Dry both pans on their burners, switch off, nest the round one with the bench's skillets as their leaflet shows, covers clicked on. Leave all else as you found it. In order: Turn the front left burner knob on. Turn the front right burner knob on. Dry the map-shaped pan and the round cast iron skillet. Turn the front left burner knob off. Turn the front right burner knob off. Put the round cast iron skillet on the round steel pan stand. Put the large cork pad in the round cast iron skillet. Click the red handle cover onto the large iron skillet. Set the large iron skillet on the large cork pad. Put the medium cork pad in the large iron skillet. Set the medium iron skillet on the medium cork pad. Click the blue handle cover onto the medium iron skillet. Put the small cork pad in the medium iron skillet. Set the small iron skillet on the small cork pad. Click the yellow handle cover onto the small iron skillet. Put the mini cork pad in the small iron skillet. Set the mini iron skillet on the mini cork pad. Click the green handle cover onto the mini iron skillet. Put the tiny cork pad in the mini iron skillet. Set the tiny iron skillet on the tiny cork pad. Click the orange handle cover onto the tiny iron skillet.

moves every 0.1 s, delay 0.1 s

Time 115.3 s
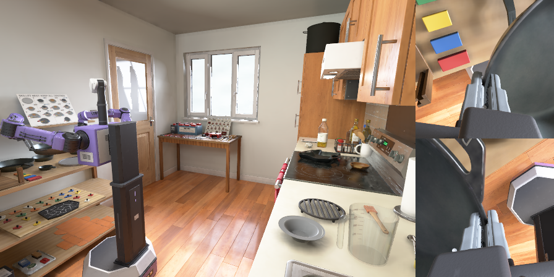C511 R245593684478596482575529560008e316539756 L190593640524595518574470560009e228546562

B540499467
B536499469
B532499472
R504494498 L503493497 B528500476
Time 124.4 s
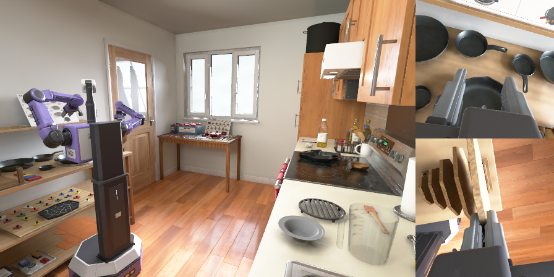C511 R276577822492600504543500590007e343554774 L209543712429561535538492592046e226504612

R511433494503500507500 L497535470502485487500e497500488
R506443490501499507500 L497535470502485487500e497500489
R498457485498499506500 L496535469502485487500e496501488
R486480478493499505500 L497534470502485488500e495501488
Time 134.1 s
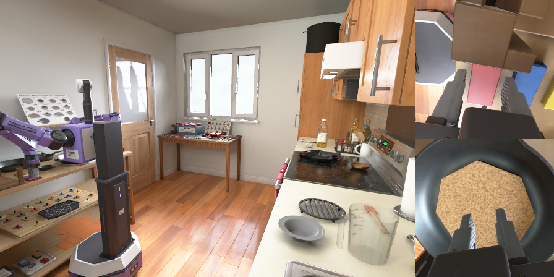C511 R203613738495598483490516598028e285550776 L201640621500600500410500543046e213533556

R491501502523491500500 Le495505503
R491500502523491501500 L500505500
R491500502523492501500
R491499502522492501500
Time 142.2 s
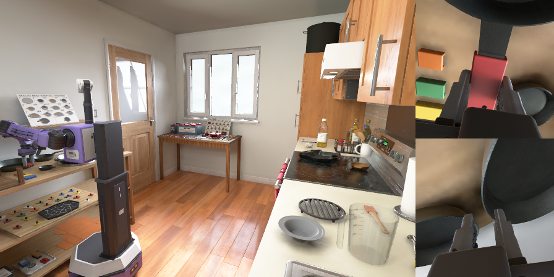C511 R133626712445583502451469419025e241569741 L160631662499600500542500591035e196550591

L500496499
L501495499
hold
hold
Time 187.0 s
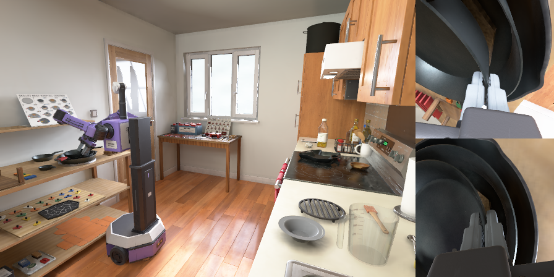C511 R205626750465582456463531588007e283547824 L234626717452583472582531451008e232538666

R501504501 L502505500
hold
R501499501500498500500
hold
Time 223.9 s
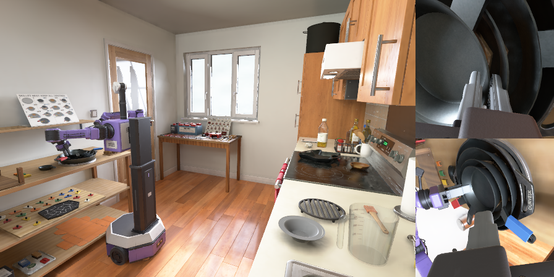C511 R226589782468566432528575559000e320548852 L207628714516594531457535417012e240566625

L495467491
R499500498 L495464490499499500500e504492496
R498502495501499500500 L495464488499496500500
R495506488502496499500 L494470484498491499500
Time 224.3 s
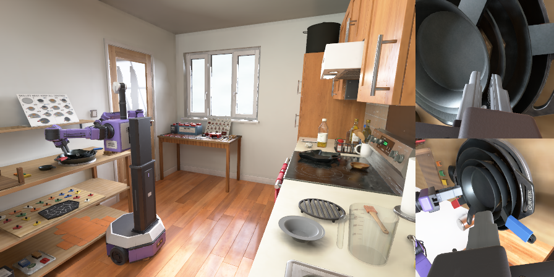C511 R225589781468566432528575559000e320548852 L205617711516594531457534416013e242563623

R491512477504493499500 L492480477496485499500
R488517467506491499500 L490491471495480498500
R486520461507489499500 L488497467495477498500
R485521459508489499500 L487500465494476498500
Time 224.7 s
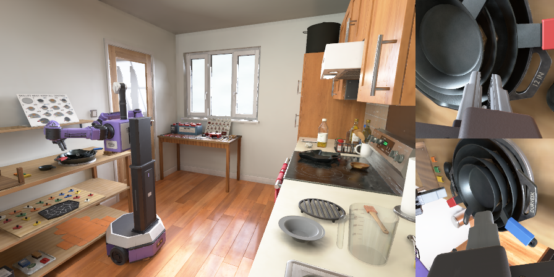C511 R223592774473569433524572565000e311546847 L202611704512595529472532409013e246562619

R485520459508488498500 L488501465494476498500
R485520460508489498500 L488501465494476498500
R485521460508489499500e457501467 L488501465494476498500
R484521460508489499500 L488501465494476498500
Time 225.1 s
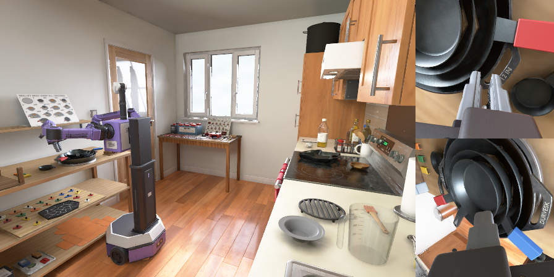C511 R218598763482574436518567572000e300544840 L199611694508596527494527404013e249562616

R484521460508488499500 L488501465494476498500
R485521461508489499500 L488501464494476498500
R486521462507489499500 L488501465494476498500
R487522466507490499500 L488501464494476498500
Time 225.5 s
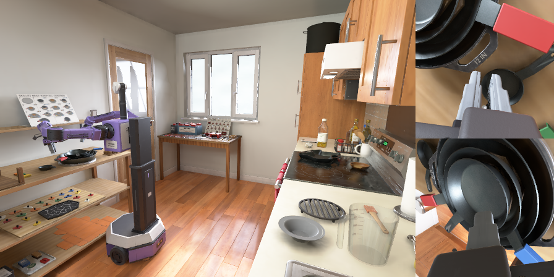C511 R213605751492580441509560580000e287545829 L195612683503597522520521404013e253563613

R489524470506492499500 L488501465494476498500
R491526477504494499500 L488501464494476498500
R494528485503496500500e486516482 L489500465494476498500
R496524492 L489500465494476498500
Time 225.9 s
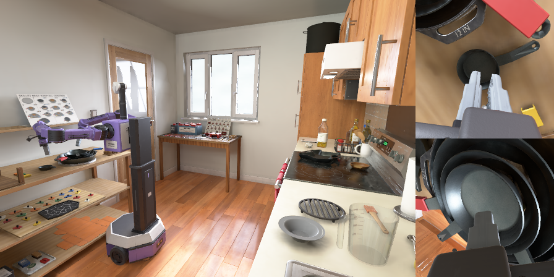C511 R210612741499584446502554584000e278548817 L191612672501599517545515412013e256563610

R499516496 L489501465494476498500
R500508499 L489501464494476498500
L489501464494476498500
L489503464494477498500
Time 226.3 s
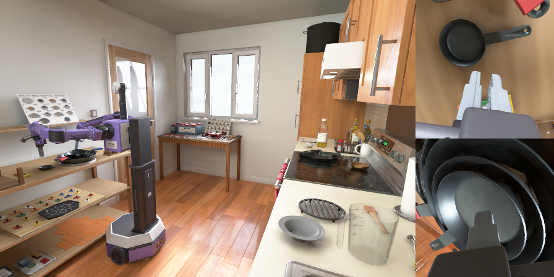C511 R209618739499585447500553585000e276552815 L187612660499600510569508428013e258564609

L489504465494478498500
L489507465494480499500
L489510466495482499500
L488515466496485499500
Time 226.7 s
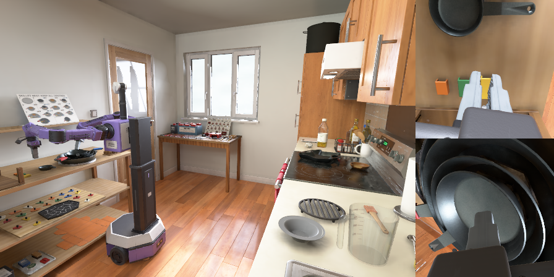C511 R209619739499585447500553585000e276552815 L183614649500600504584502446013e258564609

L488522467497488499500
L487529467
L486534468499496500500
L489531473
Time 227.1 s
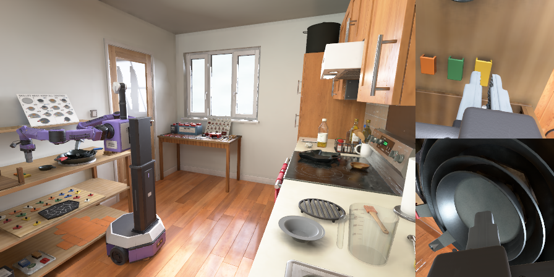C511 R209618739499585447500553585000e276552815 L180620640501600501590500456013e258565609

L493521482
R500500500 L496510491499500501500
L499504497
hold
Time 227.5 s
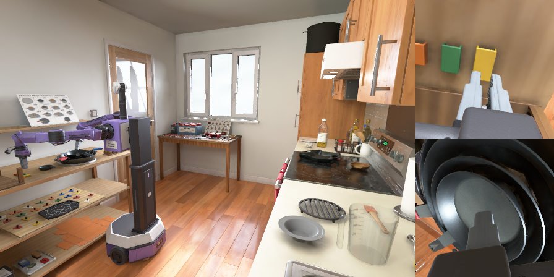C511 R209618739499585447500553585000e276552815 L177628633501600501590500457013e257566609

hold
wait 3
L500500500
L499501500
hold
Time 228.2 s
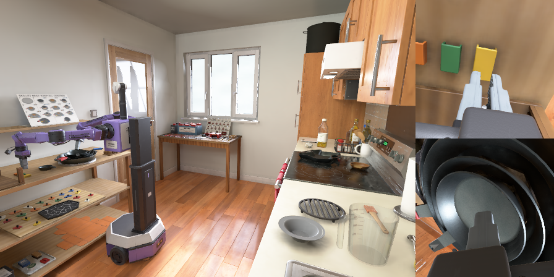C511 R209619739499585447500553585000e276552815 L177628633500600500590500457013e257566609

hold
hold
hold
L500507500500500500530e499504499
L500515500e499506500
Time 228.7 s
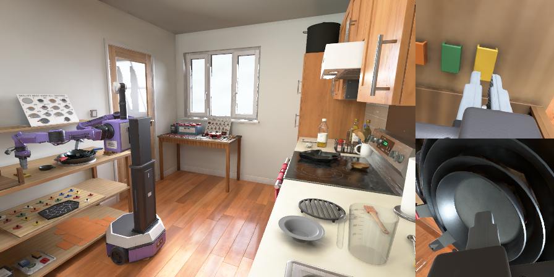C511 R209619739499585447500553585000e276552815 L177628633500600500590500457013e257566610

L500522500
L500525500
L500526500
L500525500
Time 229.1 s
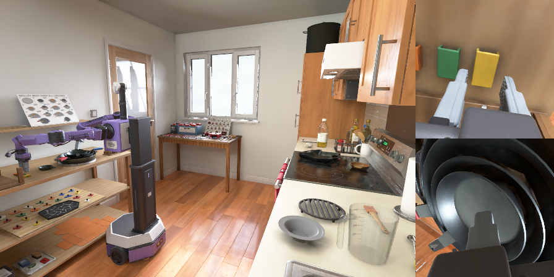C511 R209619739499585447500553585000e276552815 L176634633500600500590500457043e256567610

L500523500
L500519500
L501513500
hold
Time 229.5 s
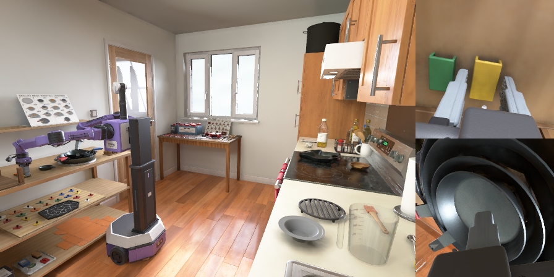C511 R209619739499585447500553585000e276552815 L176642632500600500590500457043e255568611

hold
L500501500
hold
hold
L500500500500500500460
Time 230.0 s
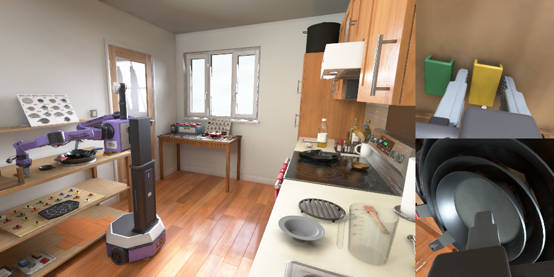C511 R209619739499585447500553585000e276552815 L176643632500600500591500457043e255569611

L500499500500500500460
L501499500500500500469
hold
R500501500 L500498500
R500509500 L500487501
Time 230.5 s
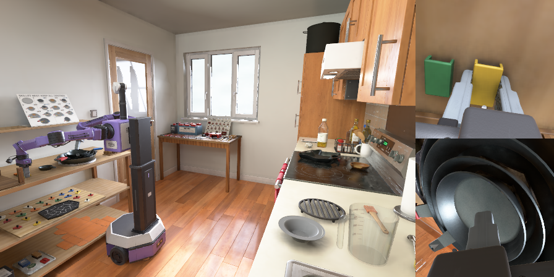C511 R209619739499585447500553585000e276552815 L177643632500600500591500457031e255568611

R500517500 L500473502500499500500
R500523501 L503458507500494500500
R500523501 L506448512500488500500
R500521500 L509442518500482500500
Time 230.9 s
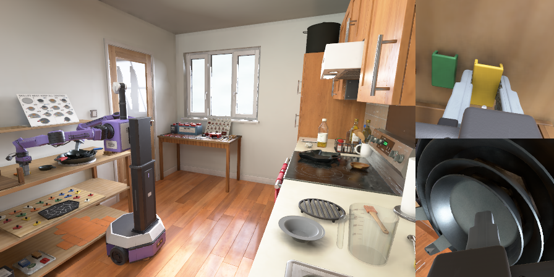C511 R208624739499585447500553585000e275555814 L177635633500600500592500460031e257567609

R500517500500499500500 L512441522500479500500
R500515499 L517446528500478499500
R500512499 L523455533500478499500
R500511499 L530468539500479499500
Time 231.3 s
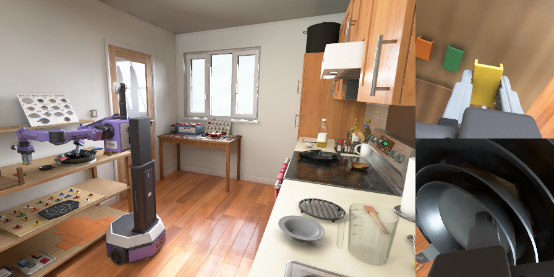C511 R208628739500585447500553585000e275557813 L180619639499600500598501478031e259565608

R500510500 L536480545500480499500
R500508500 L541489549500481499500
L544495552500481499500
L546499553500482499500
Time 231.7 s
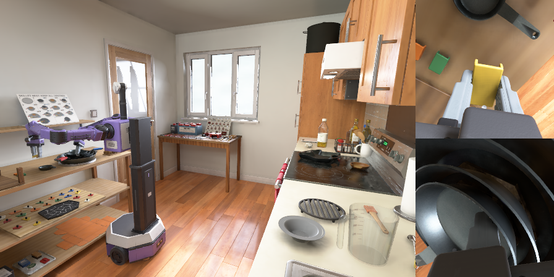C511 R208630738500585447499553585000e274558813 L190610652499600500600501500031e261565607

L547501554500482499500
L547501554501482499500
L547501555501482499500
L547501555501482499500e487494508
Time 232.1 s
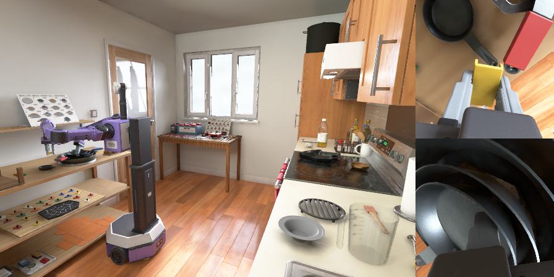C511 R208630738499585447499553585000e274558813 L205610668499600500598501520031e261565607

L548501555500482499500
L548501554500482499500
L547501553501483499500
L542504548501484499500
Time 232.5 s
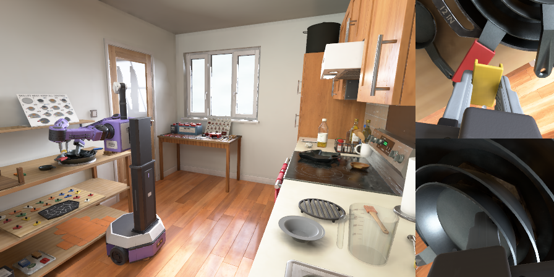C511 R208630738500585447499553585000e274558813 L222610687499600499591501540031e255560612

L535508540501487499500
L524516528501491499500
L514521516
L506518507
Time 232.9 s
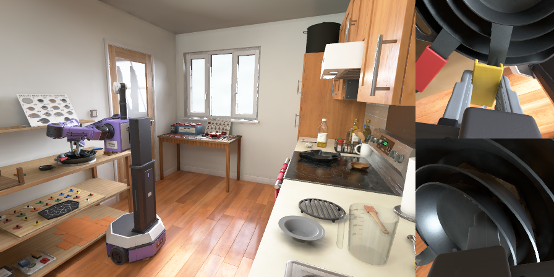C511 R208630738499585447499553585000e274558813 L232612698499600500586501551031e250557616

L501511503
hold
hold
hold
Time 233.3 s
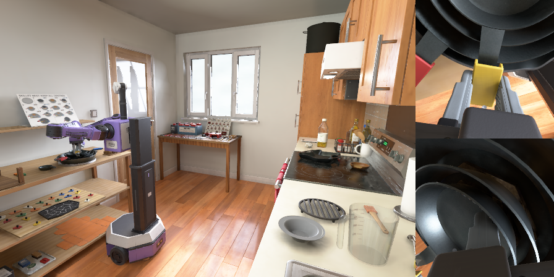C511 R208630738500585447499553585000e274558813 L233616700500600500585500553031e249558617

hold
hold
hold
L498501500
L497501500
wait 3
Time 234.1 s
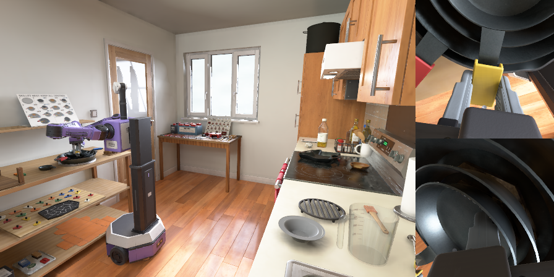C511 R208630738500585447499553585000e274558813 L233616700500600501585500553031e249558617

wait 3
L499503500
L499505500
L499507500
L499507501
L499508501
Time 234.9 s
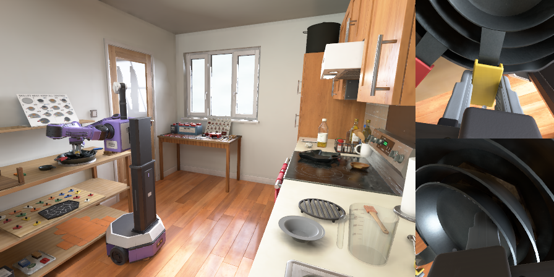C511 R208630738500585447499553585000e274558813 L233617700500600501585500553031e248558617

L499508500
L499506500
L499503500500499500500
hold
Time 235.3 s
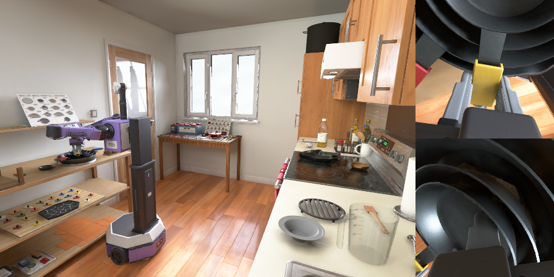C511 R208630738500585447500553585000e274558813 L233620700500600500585500553031e248559617

hold
hold
L499504501
L499507501
L499509500
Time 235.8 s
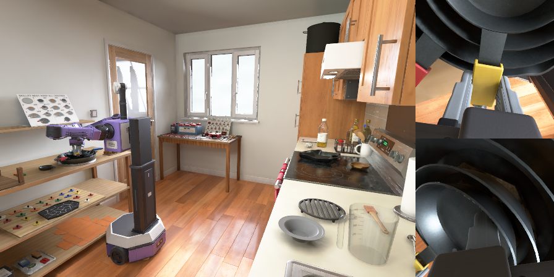C511 R208630738500585447499553585000e274558813 L233620700499600500584500554031e248559617

L499510500500500499500
L499511500e499507499
L499513500
L498513500
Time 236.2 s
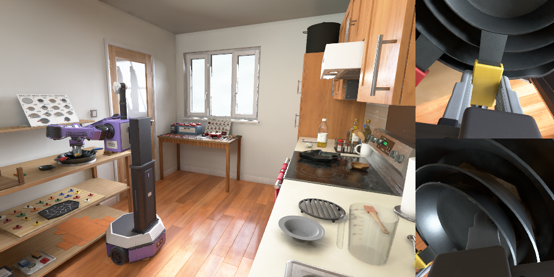C511 R209630738499585447499553585000e274558813 L233621700500600501584500554031e248559618

hold
L499508500
L499505500
L499500500
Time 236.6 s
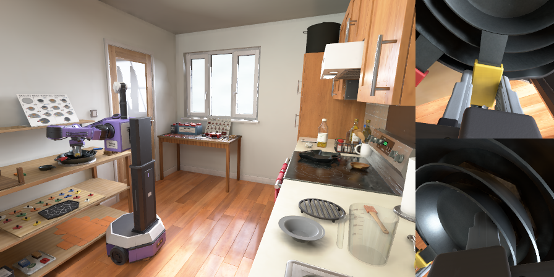C511 R209630738499585447499553585000e274558813 L233622700499600501584500554031e248560617

L499497500
L499495500
R499508501 L499493500
hold
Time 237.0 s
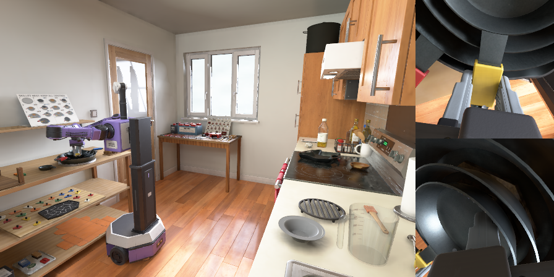C511 R209630738500584446500554584000e274558813 L233621700500600500584500554031e247559618

R499508501
hold
hold
L499497500501500500511
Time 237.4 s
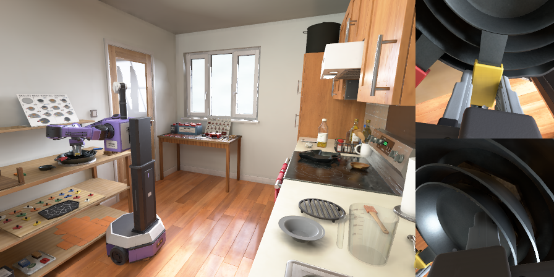C511 R209630738500584446500554584000e274558813 L233621700500600499584500554031e247559618

hold
R499507501 L498496500
R499504502 L497486500
R499498503e502499503 L495475498500501500500
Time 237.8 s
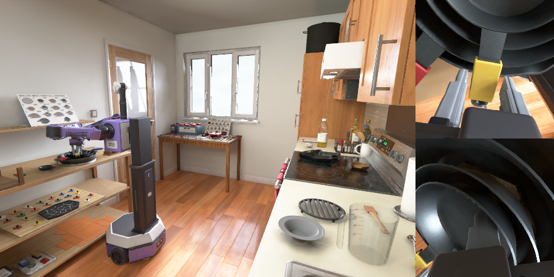C511 R209630738500584446500554584000e274558813 L233619700500600500584500554042e248559618

R499488503e503495504 L487472491500505500500
R499476504 L477476482500511500500
R501465505501501500500 L465486472500516500500
R504461505 L456494464500521500500
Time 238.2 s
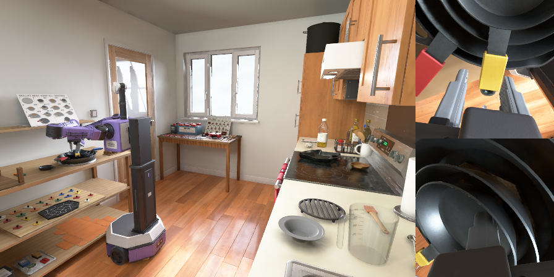C511 R208626739500585447500553585000e275555814 L228611697500600500588500548042e251558615

R509463508503502499500 L450500458500523500500
R513468513504504499500 L447503456500525500500
R521475522507506498500 L446504456500525500500
R528482530509507497500e524469520 L446504456499525501500
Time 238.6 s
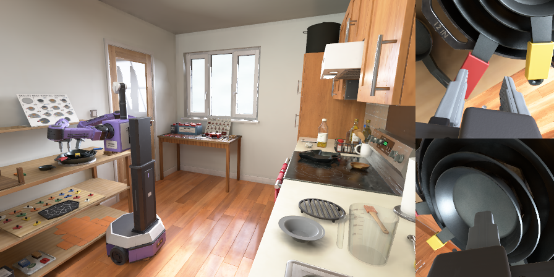C511 R210616741499586449502551586000e278549816 L215611686501600501596499528042e254561612

R534488536511508497500e528468522 L446503456499525501500
R538492540513509497500e531468522 L446503455499525501500
R540494542514510497500e533468520 L446503455500525501500
R541495543514510496500 L446504455500525501500
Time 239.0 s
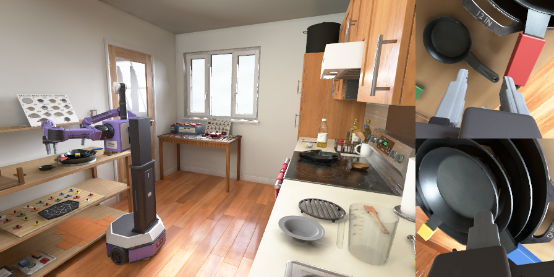C511 R221610753497592460512540591000e289536824 L196611671501600500600499498042e254562612

R541495543514511496500 L447505455500524501500
R542495543514511496500 L448506456499524501500e485501512
R542495543514510496500 L452510458499521501500e484503513
R542495543514510496500 L456515460500518501500e485504513
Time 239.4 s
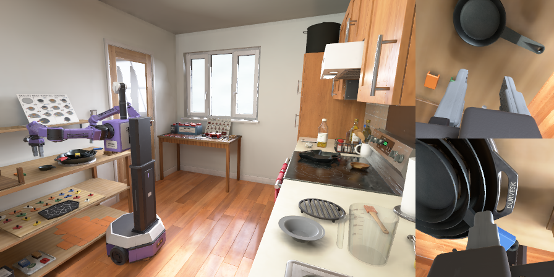C511 R232609764496596473522527593000e297529828 L181613659501600501597499475042e252562614

R542494544514510496500 L464522462500513501500e487506511
R542494544514511496500 L471528464500509501500e489508509
R542494543514511496500 L477534466
R540494541514510496500 L482537469
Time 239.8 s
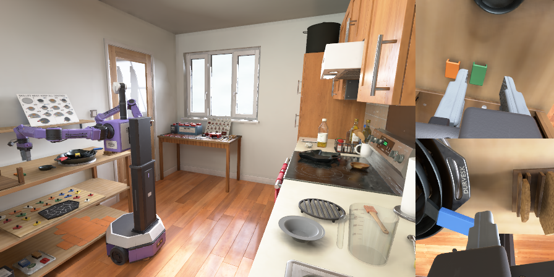C511 R247607779497599489535511593000e313520831 L168620645501600501591499459042e247564618

R529496530510507497500 L488529478499501502500
R517498518e515495502
Re505499502 L497507495
hold
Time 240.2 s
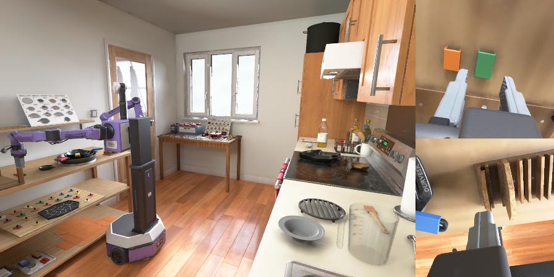C511 R255606788499600499542502591000e319517832 L165628639501600501590500457042e246566619

hold
hold
hold
hold
L501500500
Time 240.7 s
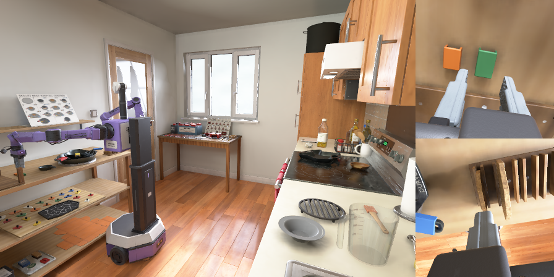C511 R256606788500600500542500591000e320517832 L164628638500600500590500457042e246566619

L502500500
hold
hold
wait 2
R503505507500500500530
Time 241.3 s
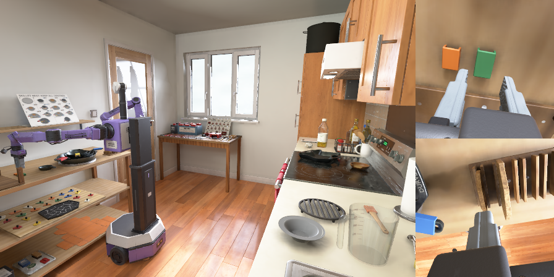C511 R256606788500600500542500591000e320517832 L165628638500600500590500457042e246566619

R507510513
R509514519499500501500
R510516520
R508520518499500501500e509514516
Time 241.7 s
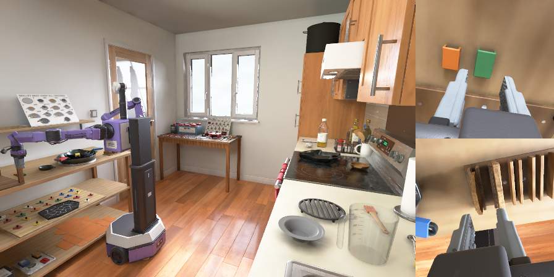C511 R257608791500600499542501591030e321518834 L165628638500600500590500457042e246566619

R506524513
R503528507
R502530503
R501523501
